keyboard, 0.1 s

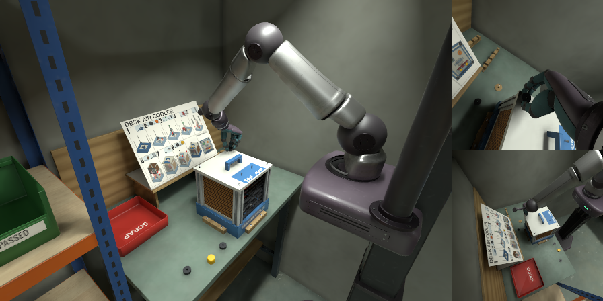R 20 483 977, 0 100 0, 72 -1 70, 17, tips 12 31 123, 25 61 125, 7 65 126, -10 43 56, -22 42 51. Base. Camera 735, 0 46 89, 100 -1 0

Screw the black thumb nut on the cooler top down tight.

> x16
